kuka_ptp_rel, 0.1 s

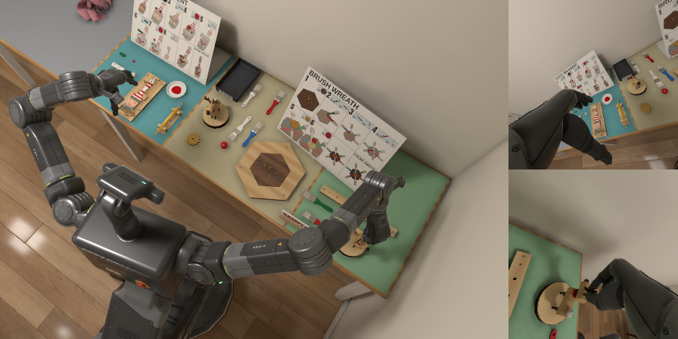R joints -19 126 -3 65 106 -102 104, 340 -661 155, -20 21 -96, -66 -75 -3, 0, tips 15 39 125, 16 54 126, 7 44 66, -10 42 59, -21 41 53. L joints 128 46 -60 107 -89 115 -120, 417 200 371, 0 0 -100, -100 0 0, 96, tips 15 12 123, 21 -106 124, 4 -106 125, -13 -107 122, -28 -104 102. Torso joints 179. Base. Camera -53 -425 1419, 35 14 -93, 37 -93 0

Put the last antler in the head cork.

R: PTP_REL {A1 -0.09, A2 0.14, A3 -0.30, A4 0.07, A5 0.29, A6 0.30, A7 0.02}
